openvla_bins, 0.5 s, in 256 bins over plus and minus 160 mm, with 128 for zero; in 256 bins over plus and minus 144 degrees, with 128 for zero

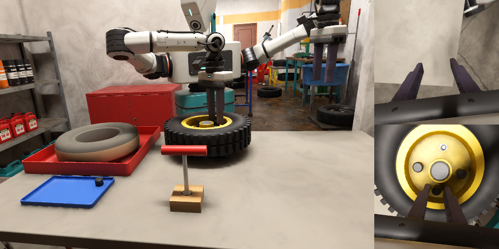R 103 -21 868, 6 96 29, -59 -20 78, 31. L 471 -162 845, 6 95 29, -4 -29 96, 62. Base. Camera 1197, -6 -96 -29

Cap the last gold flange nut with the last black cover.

60 123 80 128 123 126 62 128 128 128 128 128 128 123 128 128 128
